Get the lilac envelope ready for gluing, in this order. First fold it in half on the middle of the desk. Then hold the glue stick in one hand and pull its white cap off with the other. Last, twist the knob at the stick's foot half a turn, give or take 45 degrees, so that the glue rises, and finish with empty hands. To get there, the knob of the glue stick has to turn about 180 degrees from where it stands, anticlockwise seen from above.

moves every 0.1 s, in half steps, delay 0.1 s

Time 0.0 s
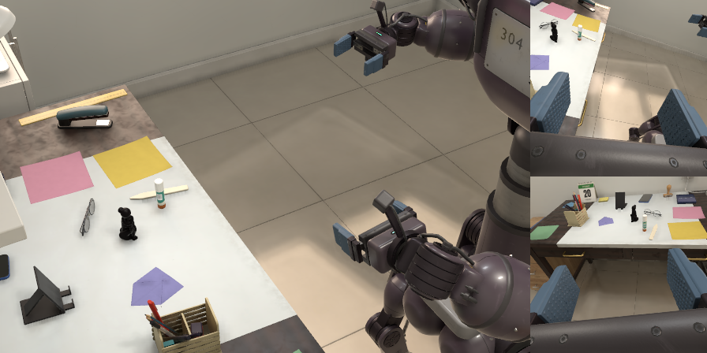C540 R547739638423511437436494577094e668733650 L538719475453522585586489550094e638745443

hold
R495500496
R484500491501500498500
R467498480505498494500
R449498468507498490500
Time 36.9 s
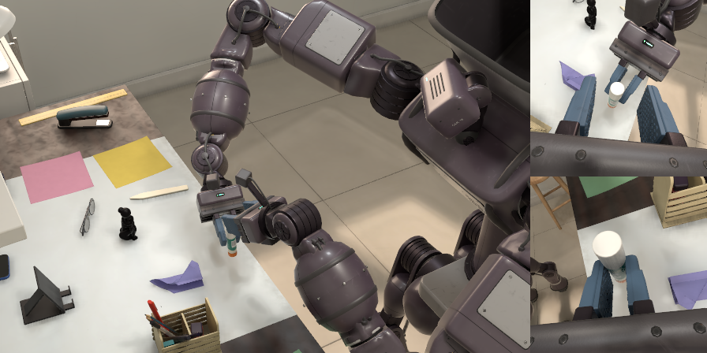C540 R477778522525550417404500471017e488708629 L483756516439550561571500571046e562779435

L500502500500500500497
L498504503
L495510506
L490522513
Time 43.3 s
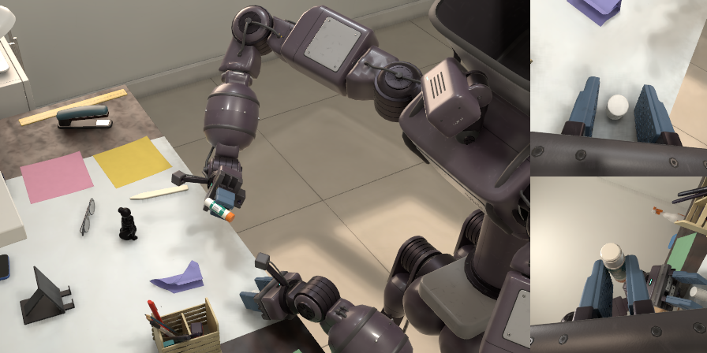C540 R473762528504475403456587476017e491718637 L490799505431550552561500580040e590801434

L511448496516498499500
L501460508527496498500
L495470516535496497500
L494472518538494496500
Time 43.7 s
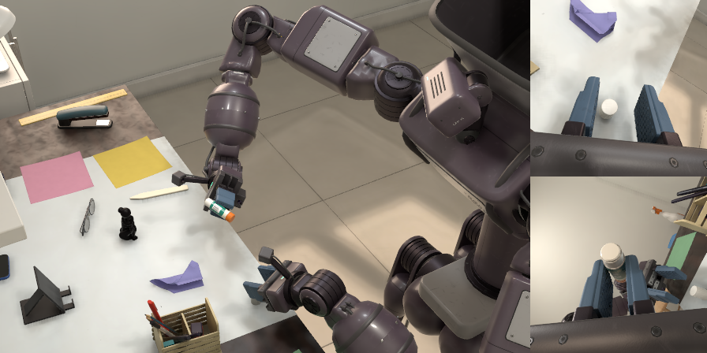C540 R473762528503475403457587476017e491718637 L491789505430543557559488580040e590801433

L495474519538494496500
L493474520537494498500
L493476520537494498500
L493476520538494499500
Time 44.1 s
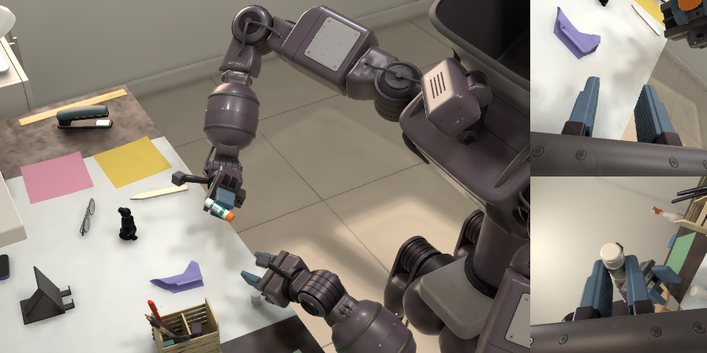C540 R473762528504475403457587476017e491718637 L490783509429527564555465576040e592806440

L494476518538496499500
L494474518537496498500
L494474518538494496500
L494474518538494496500
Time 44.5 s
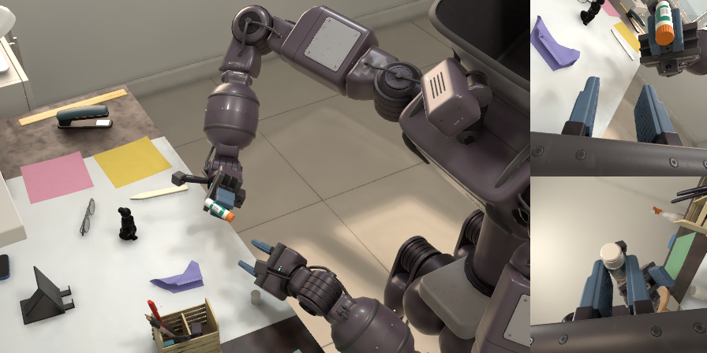C540 R473762528504475403457587476017e491718637 L488778513426510567551443565040e593811449

L492476517537494498500
L493476515537494498500e506516545
L495474516537494498500e506514548
L493474515537496498500e508514556
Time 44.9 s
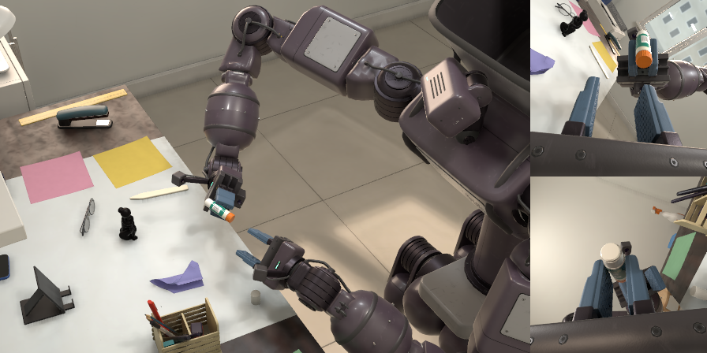C540 R473762528504475403457587476017e491718637 L487772516423493564547426548040e594815460

L493476515537496498500e506512558
L495480514534494498500e506510555
L496486509527496498500
L497488508517498498500
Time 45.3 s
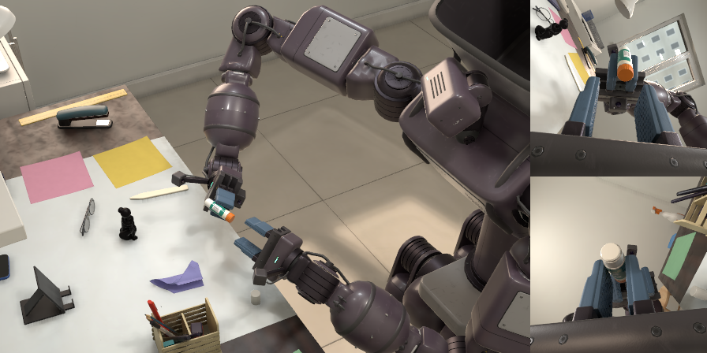C540 R473762528504475403457587476017e491718637 L486767520421478557545415529040e596818472

L499494504508498499500
hold
L500500500
hold
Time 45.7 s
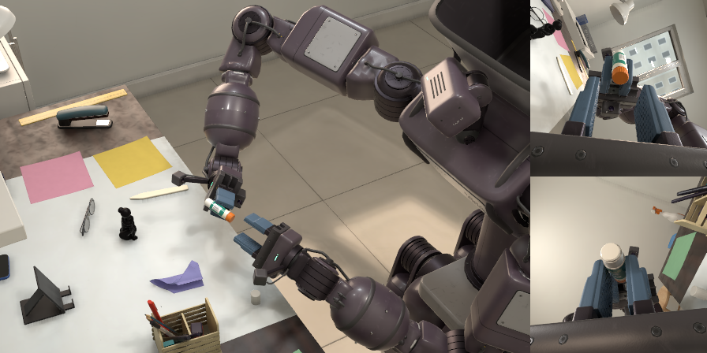C540 R473762528504475403457587476017e491718637 L485766520420475555544413524040e596818476

hold
L497498500504502498497
L493498502508502496495
L488496509514504491500
L484494511519506485500
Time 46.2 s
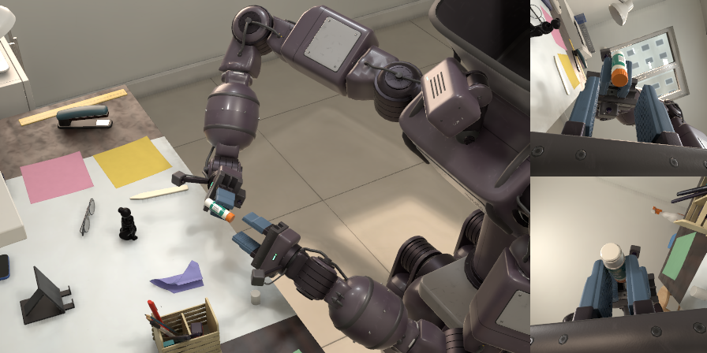C540 R473762528504475403457587476017e491718637 L484766521420475555542411520040e596818477

L480492513525508481500
L477492513527508481500
L480494513525508484500
L484496511520506487486
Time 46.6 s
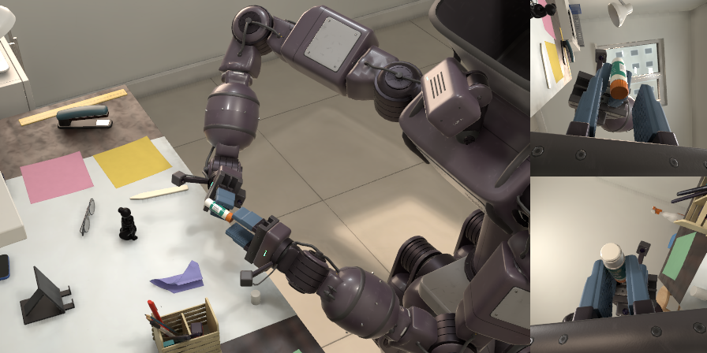C540 R473762528504475403457587476017e491718637 L480764523420475555530405501035e592817486

L491496506510504493500
L496498502505502496500
hold
L500500500
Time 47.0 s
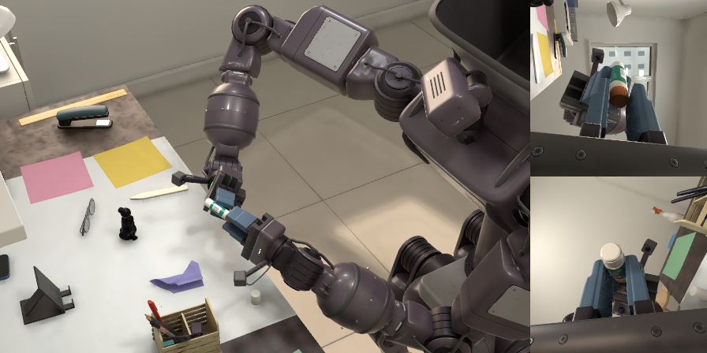C540 R473762528504475403457587476017e491718637 L478763525421475555525404492021e591816490

L500500500500500500479
L500500500
hold
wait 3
L500500500478492516500
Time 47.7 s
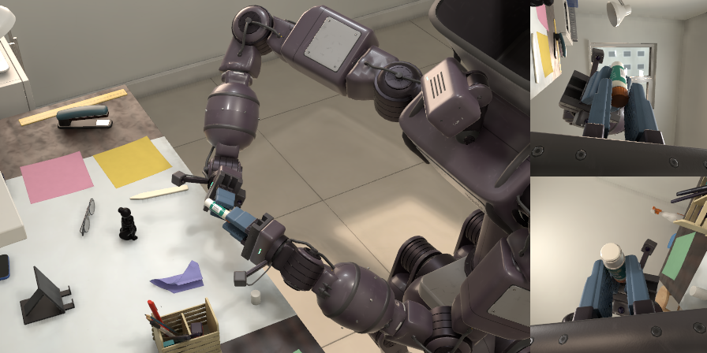C540 R473762528504476403457587476017e491718637 L478763525421475555525404492017e591816490

L500500500454486530500
L500500500437480543500e485496423
L500500500426476551500
L500500500419474557500
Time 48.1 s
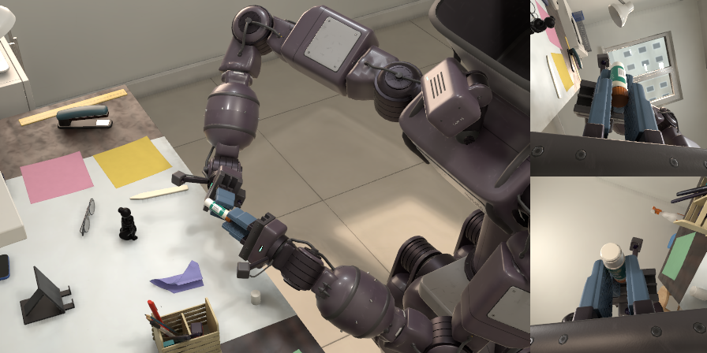C540 R473762528504475403456587476017e491718637 L478763525420475555543413523017e589815480

L500498500416474557500
L500500500415474558500
L500500500415474558500
L500500500415474558500e486482462
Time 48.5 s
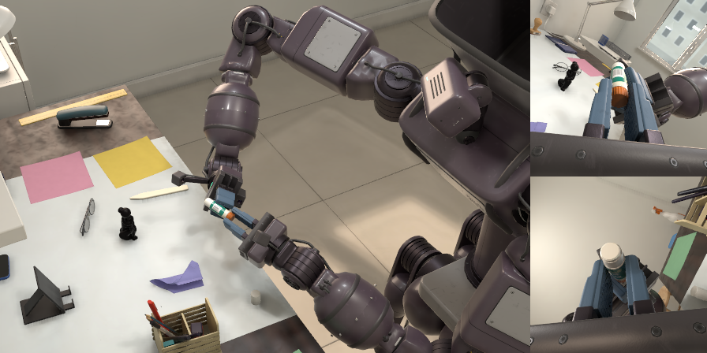C540 R474761528504475403457587476017e491718637 L478763525420475555560468573017e585812464

L499500502415472558500e495492486
L499500502415472558500e498498499
L500500500415472558500e500502503
L498500499415472558500e499502504
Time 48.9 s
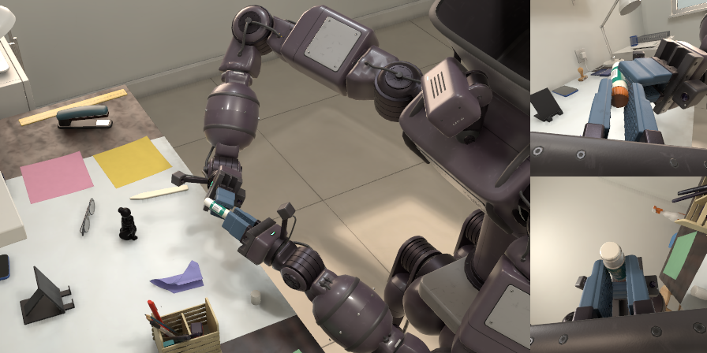C540 R473762528504475403457587476017e491718637 L478763525421475555541544580017e583809458

L500498500415472558500e501502506
L500498500419474557500e499500504
L500498500426476551500e500500503
L500500500440480542500e500500503
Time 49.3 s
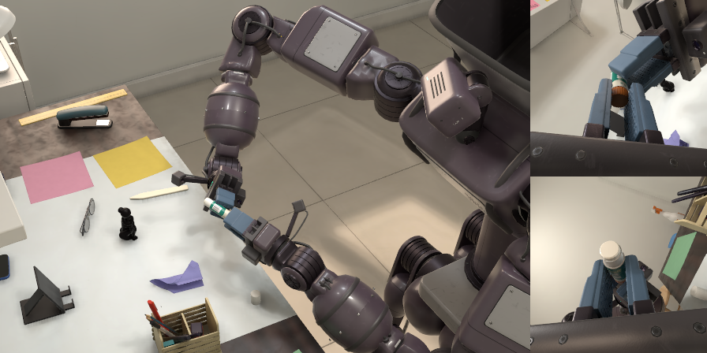C540 R473761528504475403456587476017e491718637 L478763525421475556498592538017e583809458

L500500500456484532500e500502503
L500500500475492519500e500502503
hold
hold
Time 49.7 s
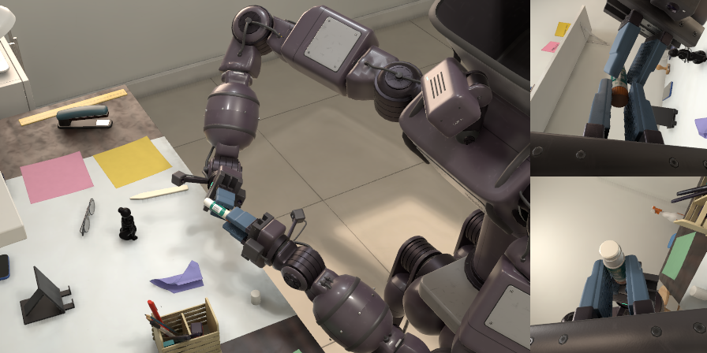C540 R473762528504475403456587476017e491718637 L478764525420476555473596503017e583809459

L500498500
L500500500502500501533
hold
hold
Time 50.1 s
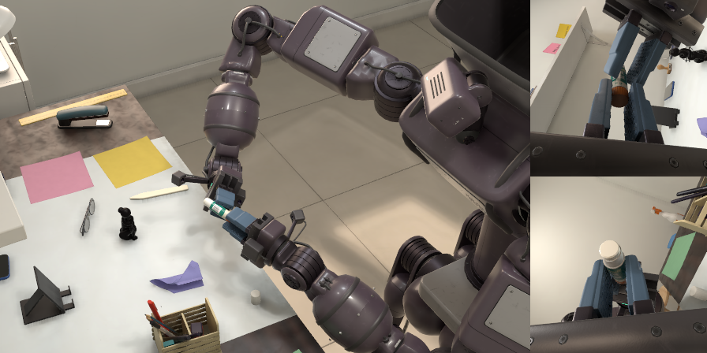C540 R473762528504476403456587476017e491718637 L478764525420475555472596503017e583809459

hold
hold
hold
L502500497
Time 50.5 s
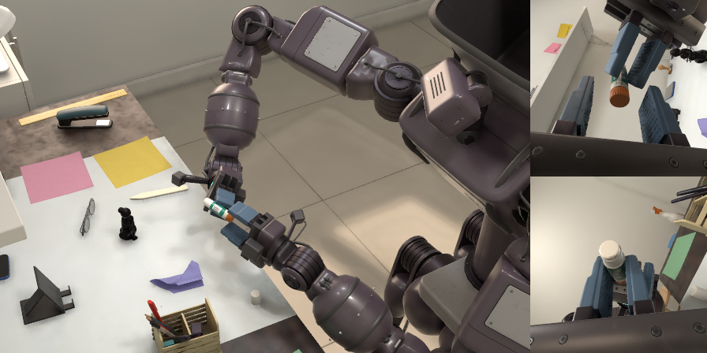C540 R473762528504475403457587476017e491718637 L478763525421475555472596503050e584809459

L518506486
L537512475
L542514472
L535510477
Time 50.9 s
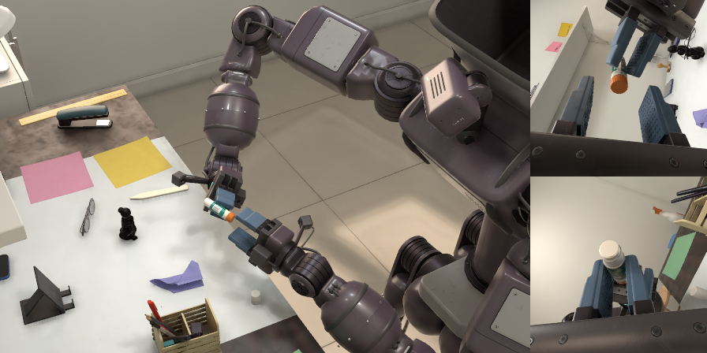C540 R473762528504475403457587476017e491718637 L483765521420475555472596503050e588811456

L521506486
hold
hold
hold
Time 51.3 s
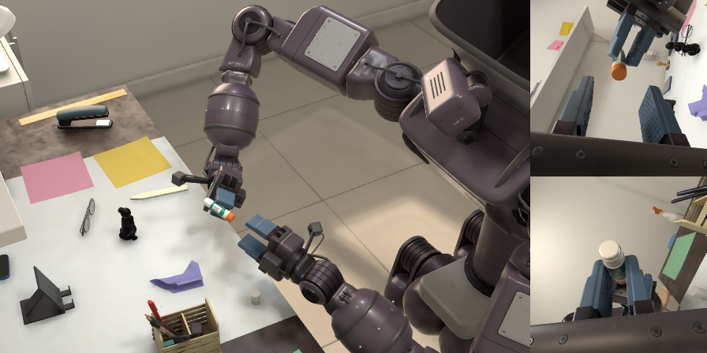C540 R473762528504475403457587476017e491718637 L487766518420475555472596503050e593812453

R498502506503502502500 L509498494500500500516
R493504512505502506500 L523494487500500500532
R489504524512504511500 L545492474
R482508537519506517500 L562490462500500500540
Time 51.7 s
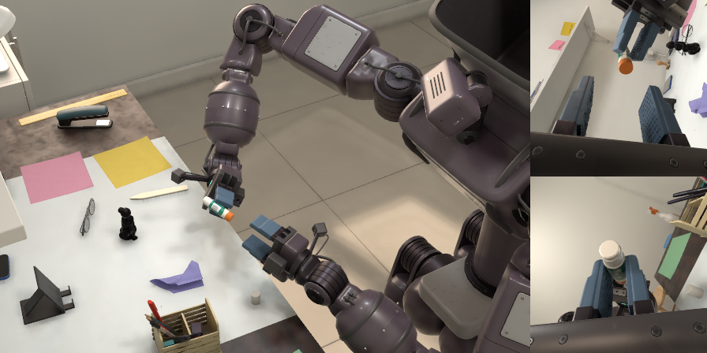C540 R472762530503478402454586479017e492718638 L491765516421475555472596503054e595813452

R479512544523508523500 L568486457500500500533
R472516549525510524500 L565486461
R468520551527510523500 L547492471
R468520551529510525500 L529496482
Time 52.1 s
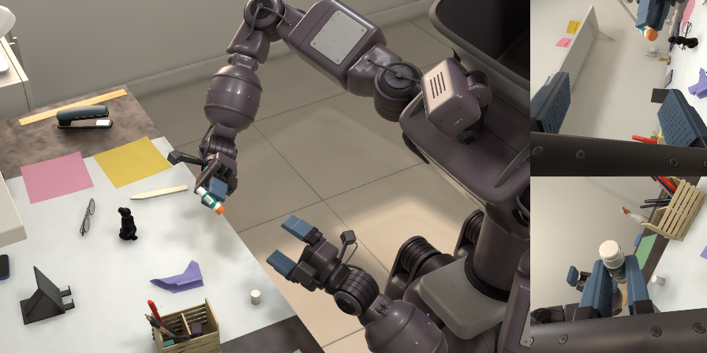C540 R467765540498496400439579498017e498714645 L505763508420475555472596503094e607814445

R467522550528510526500 L513498493
R465524549526510525500
R462526549526510525500
R462528549526510525500
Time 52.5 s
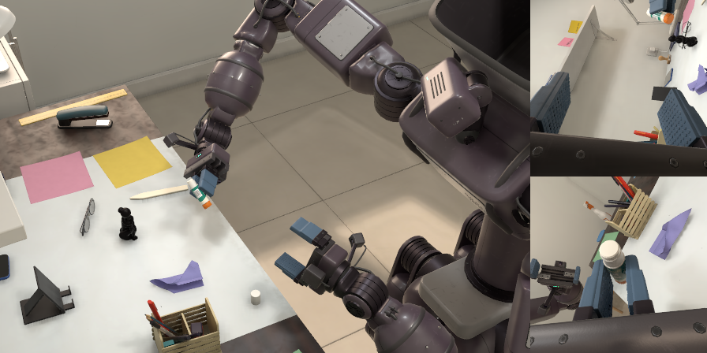C540 R460770551489515402426565518017e505710651 L507763506420475555472596503094e611814442

R461530548527510523500
R461532548527510523500
R458534548528510526500
R456536547528510526500
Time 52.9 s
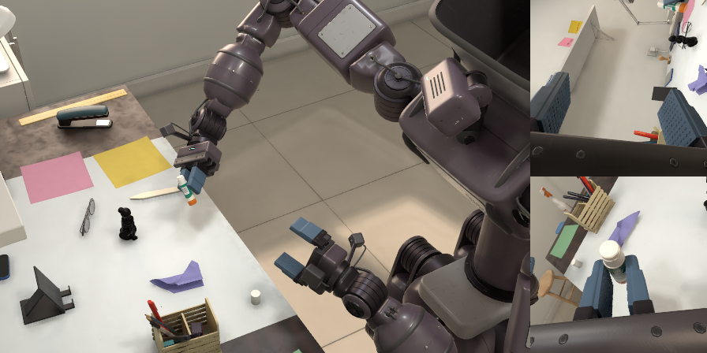C540 R451777562477532408418544536017e508709654 L507763506420475555472596503094e611814442

R455538546527510523500
R453540545527510523500
R453540545526510525500
R454540543525510524500
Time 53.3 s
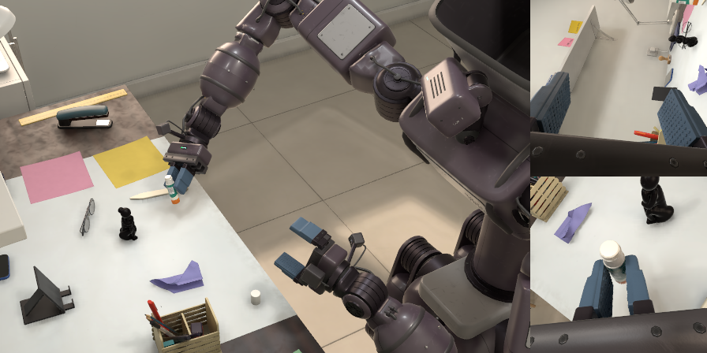C540 R441785572464544418415520548017e508709654 L507763506420475555472596503094e611814442

R462540536521508519500
R471536525516506515500
R482530514508504509500
R492524507505502504500
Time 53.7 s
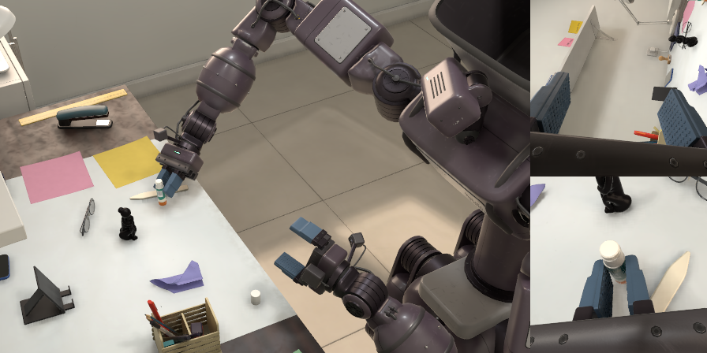C540 R433793579453550427416501554017e505711652 L507763506420475555472596503094e611814442

R499514502
hold
hold
hold
R500502500500500500540
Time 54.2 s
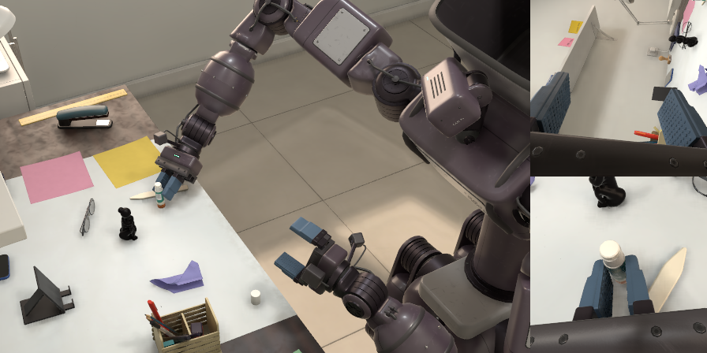C540 R433795579453550427416500555017e504713651 L507763506420475555472596503094e611814442

R500502500500500500540
R500502500500500500540
R500502500501500498540
R500502500501500498540
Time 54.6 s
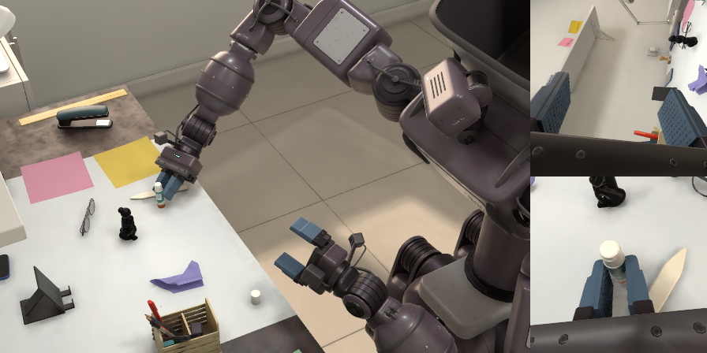C540 R433796579452550427416500555021e504713651 L507763506420475555472596503094e611814442

R501500498500500500534
L500498500
R500500500
hold
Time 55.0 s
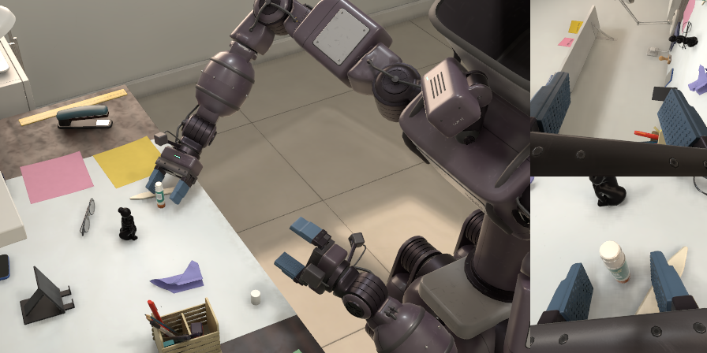C540 R433796579453550428416500555063e504713651 L507762506420475555472596503094e611814442

hold
R502494504500500500510
R507488510
R516472522500500500511
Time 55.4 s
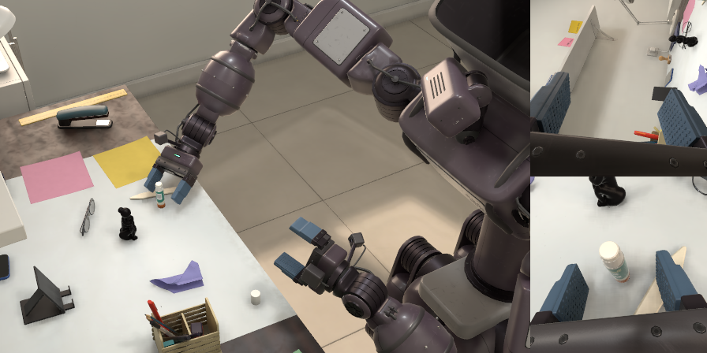C540 R433795580453550428416500555073e504713652 L507762506420475555472596503094e611814442

R523456535
R529442547500500500510
R536436552
R532444547
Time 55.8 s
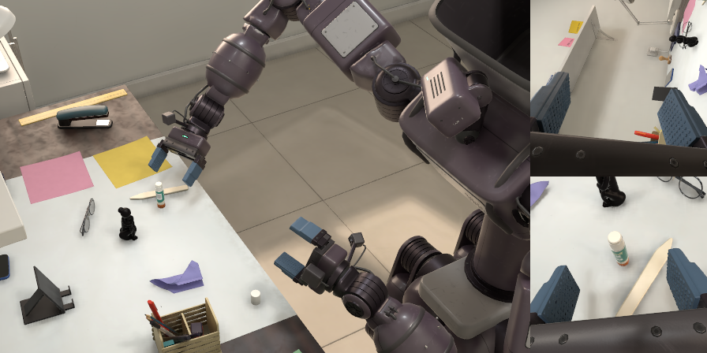C540 R439785588452550428416500555094e513706657 L507762506420475555472596503094e611814442

R522460534
R511478518
R504490508
hold
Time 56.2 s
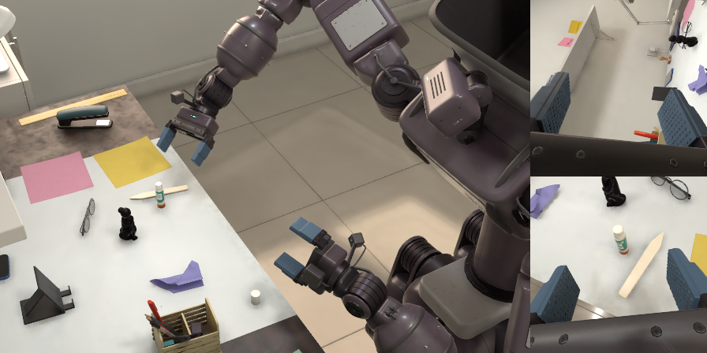C540 R443777595452550428416500555094e523699662 L507763506420475555472596503094e611814442

hold
hold
hold
hold
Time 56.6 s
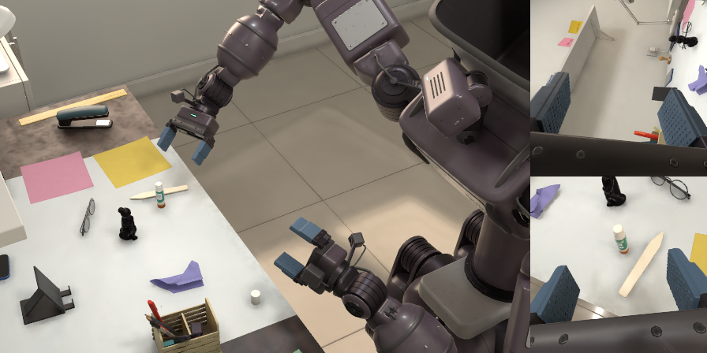C540 R443777595452550428416500555094e523699662 L507762506420475555472596503094e611814442

R500500500
hold
hold
hold
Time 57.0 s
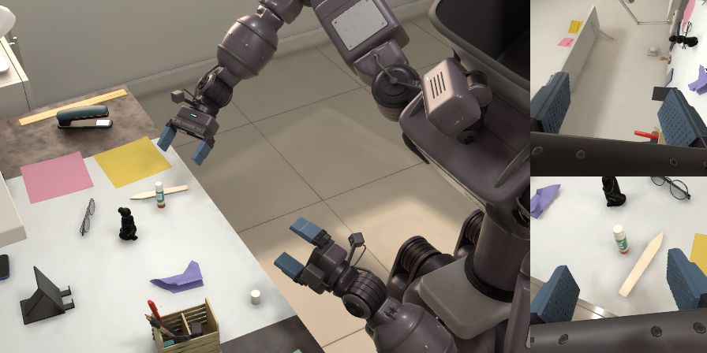C540 R443777595452550428416500555094e523699662 L507762506420475555472596503094e611814442

done
